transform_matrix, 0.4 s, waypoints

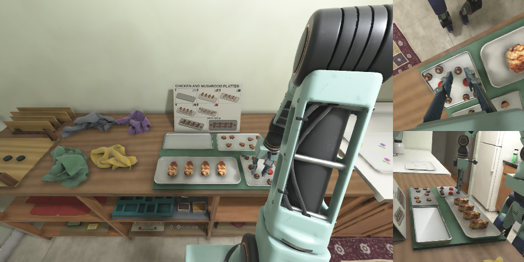R 399 -150 948, 0 0 -100, 17 99 0, 36. Base. Camera 2 136 1569, 73 0 -68, 1 -100 0
matrix: -0.986 0.168 0.000 0.399 0.168 0.986 0.000 -0.150 0.000 0.000 -1.000 0.948; gripper: 0.036
base: 0.000 0.000 0.000

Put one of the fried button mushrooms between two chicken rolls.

matrix: -0.986 0.168 -0.001 0.398 0.168 0.986 0.000 -0.149 0.001 0.000 -1.000 0.924
